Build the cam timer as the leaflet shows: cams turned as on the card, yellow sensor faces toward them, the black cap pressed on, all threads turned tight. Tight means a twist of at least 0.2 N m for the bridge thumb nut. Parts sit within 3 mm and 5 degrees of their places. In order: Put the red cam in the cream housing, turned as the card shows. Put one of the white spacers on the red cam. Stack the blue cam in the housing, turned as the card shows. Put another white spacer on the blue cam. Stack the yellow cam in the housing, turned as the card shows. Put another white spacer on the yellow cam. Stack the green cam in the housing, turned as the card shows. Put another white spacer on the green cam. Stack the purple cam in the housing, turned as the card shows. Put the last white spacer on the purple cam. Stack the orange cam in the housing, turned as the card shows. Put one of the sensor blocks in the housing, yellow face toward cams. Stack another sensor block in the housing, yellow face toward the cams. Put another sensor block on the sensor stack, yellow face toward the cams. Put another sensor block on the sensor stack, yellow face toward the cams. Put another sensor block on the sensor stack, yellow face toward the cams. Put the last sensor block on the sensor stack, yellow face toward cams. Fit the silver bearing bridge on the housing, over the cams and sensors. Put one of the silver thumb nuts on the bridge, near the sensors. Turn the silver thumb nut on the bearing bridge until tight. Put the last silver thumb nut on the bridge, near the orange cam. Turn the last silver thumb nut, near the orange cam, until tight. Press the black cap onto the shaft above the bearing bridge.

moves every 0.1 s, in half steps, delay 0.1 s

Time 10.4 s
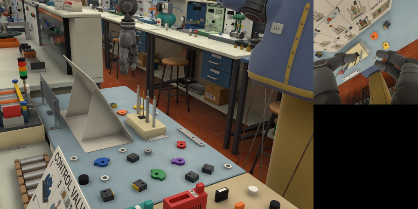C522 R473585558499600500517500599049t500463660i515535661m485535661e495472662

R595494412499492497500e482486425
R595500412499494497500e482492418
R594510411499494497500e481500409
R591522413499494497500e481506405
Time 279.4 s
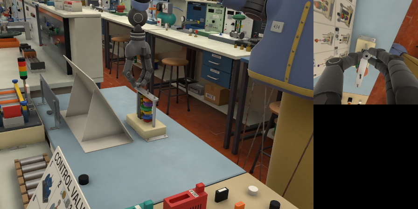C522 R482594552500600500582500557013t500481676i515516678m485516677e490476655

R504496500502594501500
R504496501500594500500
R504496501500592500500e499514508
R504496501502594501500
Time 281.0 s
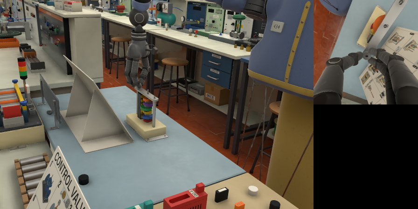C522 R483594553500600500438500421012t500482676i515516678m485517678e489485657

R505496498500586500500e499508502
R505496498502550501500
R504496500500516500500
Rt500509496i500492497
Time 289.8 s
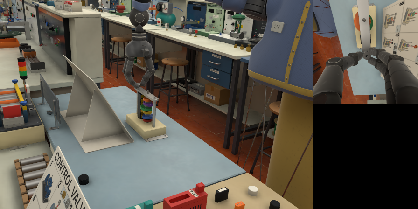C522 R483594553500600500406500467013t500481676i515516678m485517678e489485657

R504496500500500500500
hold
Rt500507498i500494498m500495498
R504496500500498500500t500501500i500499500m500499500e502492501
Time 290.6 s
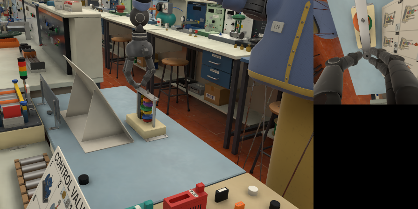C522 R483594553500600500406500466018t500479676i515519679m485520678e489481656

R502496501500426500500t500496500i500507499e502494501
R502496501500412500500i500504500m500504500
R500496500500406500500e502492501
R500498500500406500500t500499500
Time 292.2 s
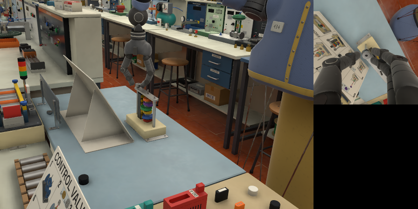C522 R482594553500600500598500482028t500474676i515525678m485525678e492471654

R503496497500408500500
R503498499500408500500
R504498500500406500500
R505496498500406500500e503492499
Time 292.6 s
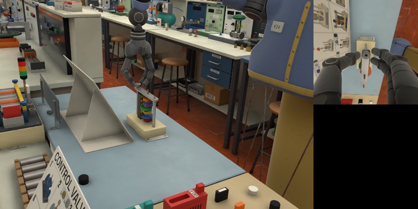C522 R482594552500600500582500557028t500474676i515525678m485525678e492471653

R505496498498406499500
R503496497498406499500e503488497
R504498500500406500500
R504496500500406500500
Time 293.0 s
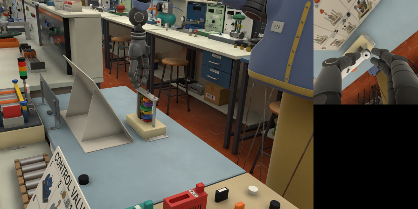C522 R483594552500600500533500594028t500474676i515525678m485525678e492468652

R504498500500406500500e503492497
R504496500500406500500
R504496500500406500500e504488495
R504496500500406500500
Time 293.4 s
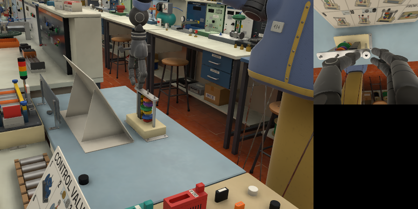C522 R483594552500600500463500593028t500474676i515525678m485525678e493465651

R504498500500406500500e504488500
R504498501498406499500
R504496501500412500500
R504500501500430500500e492524510
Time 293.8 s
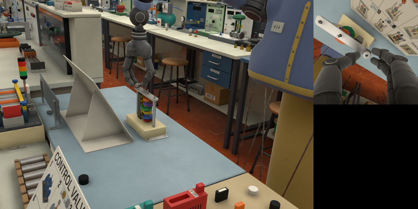C522 R483594552500600500408500539028t500474676i515525678m485525678e494462650

R503502499500450500500e485546516
R502502501500476500500
R503498499500494500500
hold
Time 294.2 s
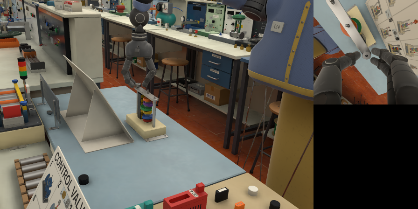C522 R483594553500600500400500509028t500474676i515525678m485525678e493466652

hold
hold
R502498501t500501500i500498500m500499500
R502498501500502500500t500504500i500495500m500495500
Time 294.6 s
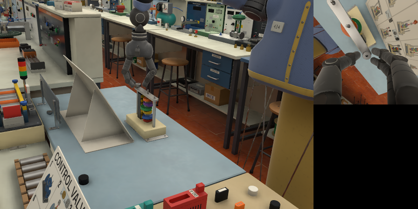C522 R483594552500600500400500509028t500474676i515525678m485525678e493466652

R503498499500504500500i500495500
Rt500504500i500495500m500495500
R504496500500502500500t500504500i500495500m500495500
R504496500500508500500t500504500i500495500m500495500
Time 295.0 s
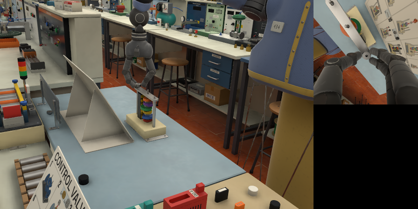C522 R483594552500600500401500511020t500478676i515520678m485521678e493467652

R503498499500536500500t500504500i500499499m500495500
R503498499502566501500t500503499i500495498m500497499
R503498499502584501500t500513494i500489495m500489495
R501498496500592500500t500522489i500481492m500484492e496516505
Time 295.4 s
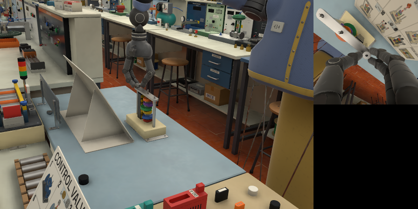C522 R483594552500600500410500544015t500480676i515518678m485517678e492468652

R501496498499594502500t500525488i500479492m500482492
R503496499501594503500i500480492
R501496498500596500500e496516505
R501496498500596500500
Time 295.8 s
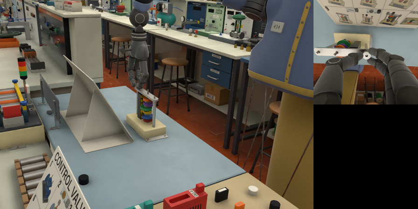C522 R483594552500600500461500592011t500482675i515516677m485515677e491471653

R503494499500596500500
R502494501502594501500e496516505
R502496501502594501500
R502496501500596500500e499512504
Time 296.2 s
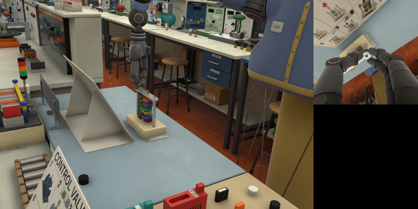C522 R482594552500600500531500595011t500482676i515516677m485515677e491474654

R501494503500596500500
R501494503502596501500
R503496503502596501500e497516503
R504496501499594502500
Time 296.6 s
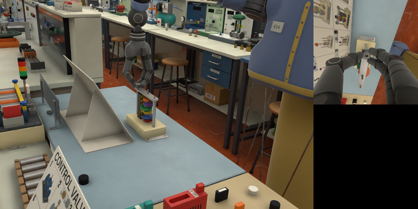C522 R482594552500600500582500558011t500482676i515516677m485515677e490477654

R503494503499594502500e499514508
R503494503500596500500
R504496501502584501500
R504494501502546501500e499504502
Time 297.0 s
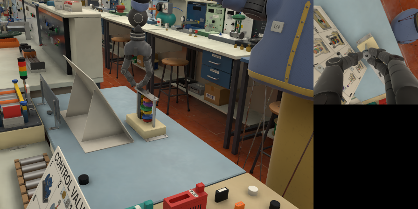C522 R482594553500600500598500482011t500482675i515516677m485515677e490479656

R504494500500514500500
hold
hold
R504494501500506500500e502494501
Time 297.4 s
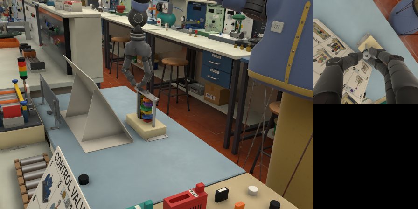C522 R482594553500600500595500469011t500482676i515516677m485515677e490480656

R504494501500514500500e504484495
R506494502500524500500e506478496
R506494502500534500500
R506494502500540500500
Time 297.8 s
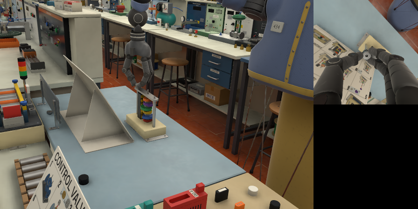C522 R482594553500600500589500455011t500482676i515516677m485515677e490476655

R506496502500540500500
R506496500502540501500e498504499
R506496500502540501500
R506496500500540500500
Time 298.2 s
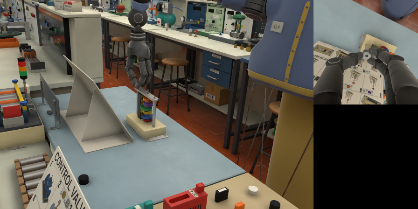C522 R482594553500600500571500430011t500482675i515516677m485515677e490477656

R506496502500540500500
R506496502500540500500e500504504
R506496500502540501500
R506496500502540501500
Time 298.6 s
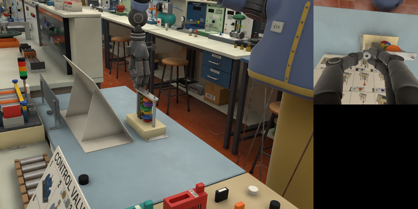C522 R482594553500600500547500412011t500482675i515516677m485515677e490478656

R506496500500540500500e503490499
R506496500500540500500e506474496
R506496500500540500500
R506496500500540500500
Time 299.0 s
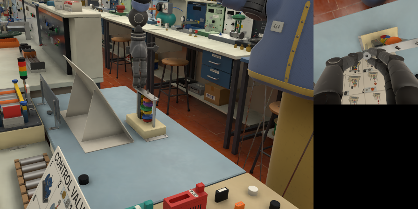C522 R482595553500600500518500402011t500482675i515516677m485516677e491475655

R506496500500540500500e500504504
R506496500502540501500
R504496500502542501500
R505496498500542500500
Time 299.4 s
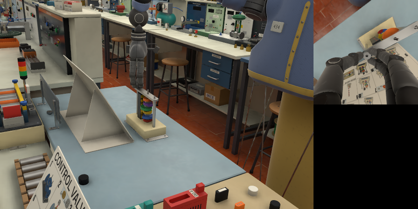C522 R483595553500600500492500400011t500482675i515516677m485516677e491475655

R504496500500540500500
R504496500500530500500
R503496499500518500500i500483493m500480492
R503498499500514500500e500500500
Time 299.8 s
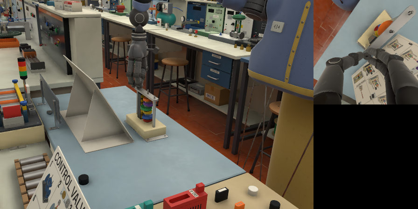C522 R483594553500600500463500407011t500483675i515514677m485518678e490477656

R503498499500514500500
R502496501500514500500
R500496500500514500500
R500498500502514501500
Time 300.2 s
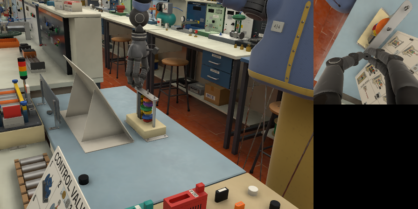C522 R483594553500600500454500411010t500483675i515514677m485518678e490477656

R500498500502514501500
R503498499500498500500
hold
hold
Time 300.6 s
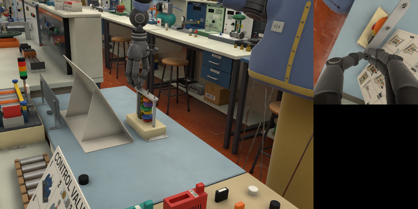C522 R483594553500600500451500413010t500483675i515513677m485518678e490477655

R502496501500500500500
hold
Rt500516493i500487495m500481493
Rt500504500i500506502m500498500
Rt500464507i500535506m500536505
Rt500419495i500583495m500578495
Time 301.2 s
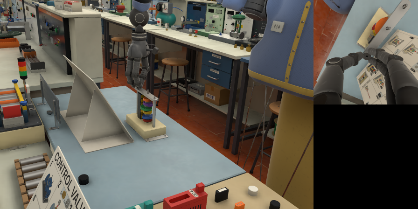C522 R483594553500600500452500412013t500482676i515516678m485519679e490477656

R503500499t500406482i500595484m500586487
Rt500436480i500576481
Rt500467481i500535483m500529486
Rt500487490i500515490m500519488
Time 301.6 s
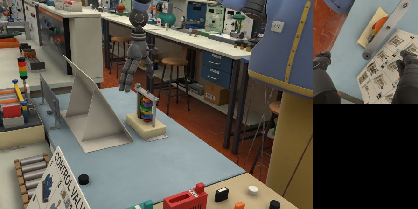C522 R483595553500600500451500413152t500391664i515609667m485604670e490477656

hold
hold
Rm500503498
R503492499
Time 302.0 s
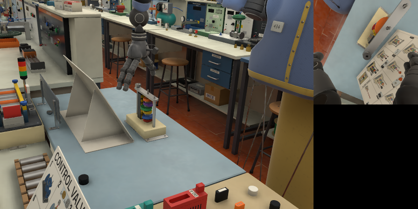C522 R483594553500600500452500413152t500381657i515618661m485618660e490477656

R502482501500498500500
R494472504499492502500
R482466513499482502500
R468470522499472502500
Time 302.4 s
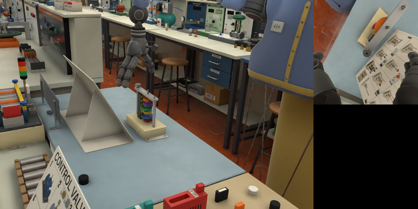C522 R482591554500600500456499410152t500381656i515618660m485619660e491476657

R454484532499462502500e512496530
R445498537499454504500e513498533
R438504540499448504500e511510534
R436508544499446504500e510516536
